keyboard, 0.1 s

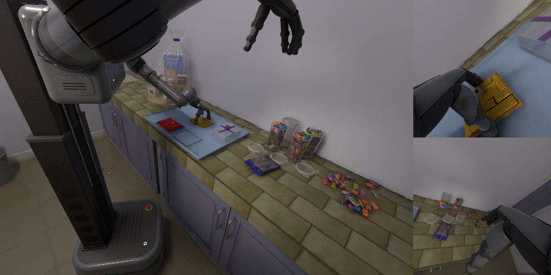R 169 53 547, 1 100 0, 98 -1 18, 96, tips 17 -11 123, 29 104 124, 6 105 125, -18 105 121. L 15 567 1090, -2 100 1, -73 -1 -68, 96, tips 17 12 122, 29 -106 123, 6 -107 124, -13 -40 67. Base. Camera 1345, 4 54 84, 100 -8 0

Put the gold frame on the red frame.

L> x18 thumb 0 -2 0 index 0 2 0 middle 0 1 0
